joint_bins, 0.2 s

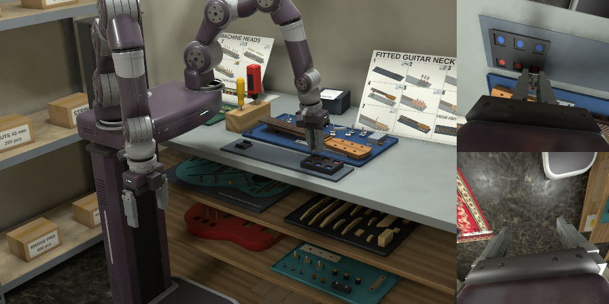R joints 32 25 22 124 0 9 -32, 301 -338 86, 0 0 -100, 0 100 0, 94. L joints 15 28 34 101 -17 11 89, 414 298 62, 9 9 -99, -99 5 -9, 20. Torso joints 742. Base. Camera 1250 -1195 767, -58 72 -39, 79 61 -5

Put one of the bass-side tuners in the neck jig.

128 128 128 128 128 128 128 255 128 129 129 127 127 128 129 39 128 128 128 128
